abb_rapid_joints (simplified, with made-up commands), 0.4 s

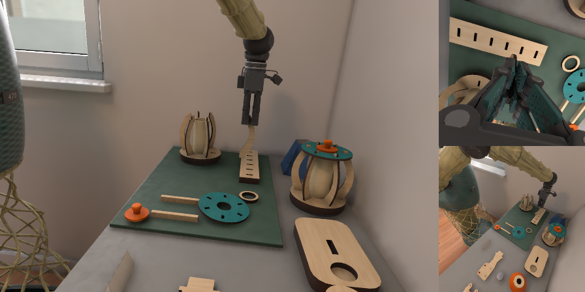R joints 123 -1 44 78 -41 -61 63, 810 135 191, 0 0 -100, -21 -98 0, 5. Torso joints 601. Camera 623 -708 389, 11 94 -32, 99 -9 7
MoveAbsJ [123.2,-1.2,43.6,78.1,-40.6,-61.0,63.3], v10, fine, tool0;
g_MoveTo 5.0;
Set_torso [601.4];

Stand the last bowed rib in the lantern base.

MoveAbsJ [124.8,-6.8,45.3,80.7,-38.8,-58.4,71.1], v300, fine, tool0;
g_MoveTo 0.0;
Set_torso [600.5];
